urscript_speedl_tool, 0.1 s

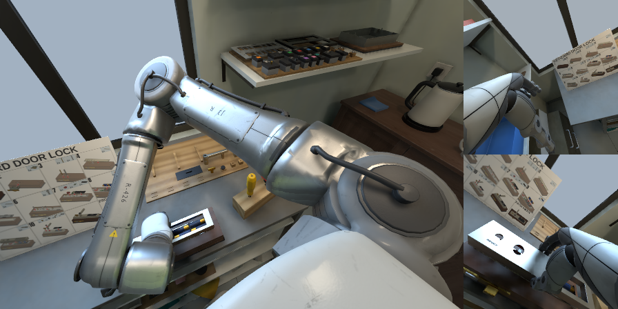R -206 559 198, -3 99 12, -40 -12 91, 51, tips 13 17 134, 26 84 135, 7 84 135, -11 46 60. L -618 197 -128, 0 100 0, 63 0 -78, 104, tips 9 10 133, 25 -112 135, 7 -113 135, -11 -113 131. Base. Head -39 46. Camera 663, 0 72 70, 100 0 0

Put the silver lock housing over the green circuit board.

speedl(in_tool([-0.002, -0.006, 0.032, 0.00, 0.00, 0.00]), a=5) # right
rq_move(167) # right
set_thumb([0.000, 0.000, 0.000]) # right
set_index([0.000, 0.000, 0.000]) # right
set_middle([0.000, 0.000, 0.000]) # right
set_ring([0.000, 0.000, 0.000]) # right
speedl(in_tool([0.003, 0.000, -0.001, 0.00, 0.00, 0.00]), a=5) # left
rq_move(0) # left
set_thumb([0.000, 0.000, 0.000]) # left
set_index([0.000, 0.000, 0.000]) # left
set_middle([0.000, 0.000, 0.000]) # left
set_ring([0.000, 0.000, 0.000]) # left
set_base([0.000, 0.000, 0.00])
set_head([0.00, 0.00])
